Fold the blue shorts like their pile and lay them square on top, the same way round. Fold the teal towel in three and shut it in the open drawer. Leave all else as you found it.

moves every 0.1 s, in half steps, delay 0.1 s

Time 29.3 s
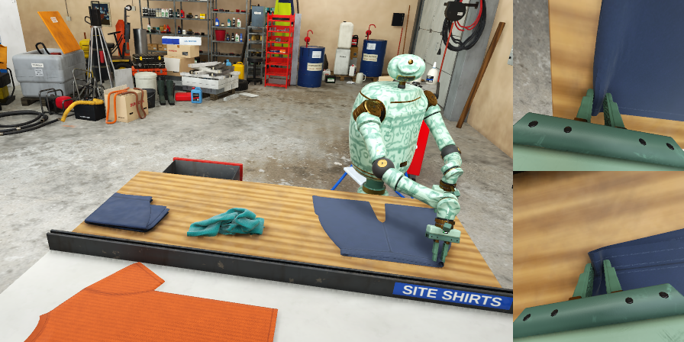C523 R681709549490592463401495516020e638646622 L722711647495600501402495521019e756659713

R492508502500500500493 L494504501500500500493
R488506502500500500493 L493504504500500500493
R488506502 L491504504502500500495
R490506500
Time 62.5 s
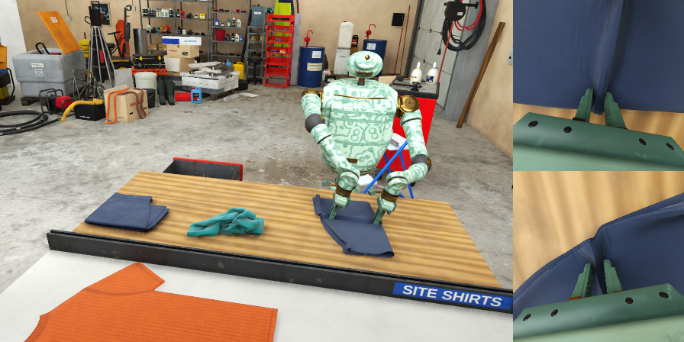C523 R590709624474597504516500599013e568612666 L637710617474596504516500599014e700659669

R498506500502500500494 L500506500500500500493
R498504500502500500494 L502506500500500500493
R498506502 L504506499502500500495
L502508500502500498495
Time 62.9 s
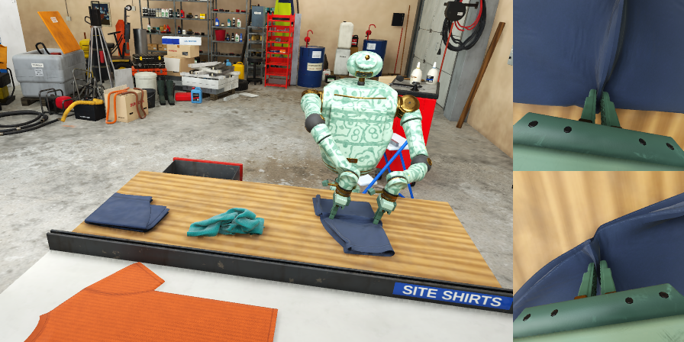C523 R590709624475597504516500599009e568612666 L637709617474596504516500599010e699659669

L502508500500500498495
hold
L504510501
hold
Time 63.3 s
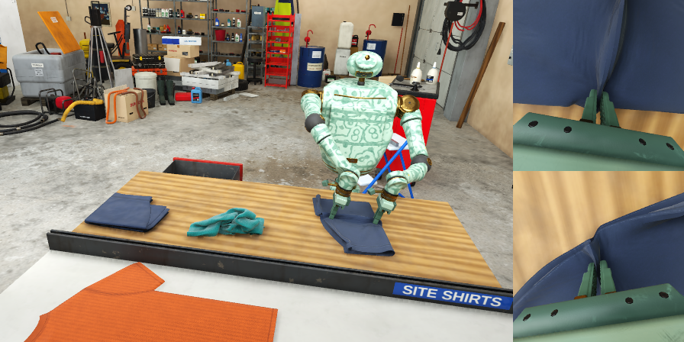C523 R590709624475597504516500599009e568612666 L636709617474596504516501599008e699659669

hold
hold
R498490500 L504494499
R500472500 L504474499
R500450500 L502450500
